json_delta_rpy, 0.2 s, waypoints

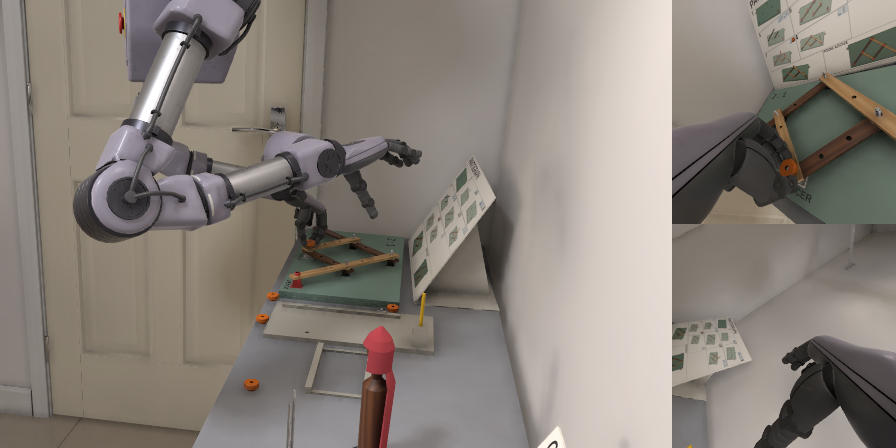R 351 -149 346, 70 8 -71, 60 48 64, 96, tips 15 -12 123, 26 105 124, 5 106 125, -16 106 122, -40 102 103. L 349 358 64, -2 1 -100, -89 -45 1, 18, tips 15 -31 124, 22 -65 125, 5 -63 125, -12 -41 57, -27 -39 53. Base. Camera -109 -1347 690, 28 91 -31, 96 -28 6

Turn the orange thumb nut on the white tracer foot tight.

{"right": {"position": {"x": 0.1, "y": -0.2, "z": 0.1}, "rotation": {"roll": -0.1, "pitch": -0.1, "yaw": -0.1}, "index": {"index_x": 0.0, "index_y": -0.1, "index_z": 0.0}, "middle": {"middle_x": 0.0, "middle_y": -0.1, "middle_z": 0.0}, "ring": {"ring_x": 0.0, "ring_y": -0.1, "ring_z": 0.0}}, "left": {"position": {"x": -0.5, "y": 0.9, "z": -1.0}, "rotation": {"roll": -0.7, "pitch": -0.3, "yaw": -25.9}, "grip": 0.04, "thumb": {"thumb_x": 0.2, "thumb_y": -11.2, "thumb_z": -3.2}, "index": {"index_x": 0.0, "index_y": 6.0, "index_z": -1.8}, "middle": {"middle_x": 0.0, "middle_y": 5.7, "middle_z": -2.3}, "ring": {"ring_x": 0.1, "ring_y": -0.5, "ring_z": -0.5}, "little": {"little_x": 0.2, "little_y": -0.3, "little_z": -1.1}}, "base": {"forward": -0.1, "left": -0.1, "turn_left": 0.0}}
